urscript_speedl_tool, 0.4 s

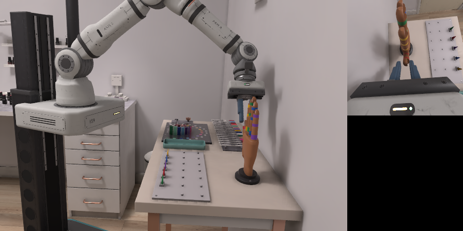R 237 207 898, -1 87 -50, -100 1 4, 23. Base. Camera 361, 1 22 98, 100 -3 0

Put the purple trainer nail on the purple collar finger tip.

speedl(in_tool([0.008, 0.178, 0.000, -0.01, -0.16, 0.02]), a=5)
rq_move(214)
set_base([0.000, 0.000, 0.000])
